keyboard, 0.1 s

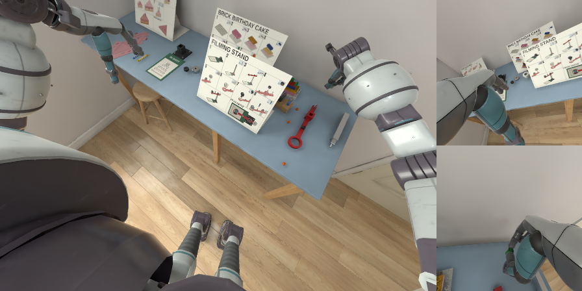R 592 564 585, 3 100 7, 96 -4 28, 2, tips 24 42 133, 27 72 135, 9 56 79. L -306 332 449, 0 100 0, -31 0 -95, 119, tips 21 14 152, 30 -130 154, 6 -130 154. Base. Camera 679, 0 91 41, 100 0 0

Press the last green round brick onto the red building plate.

R> a14 w8 q4 x2
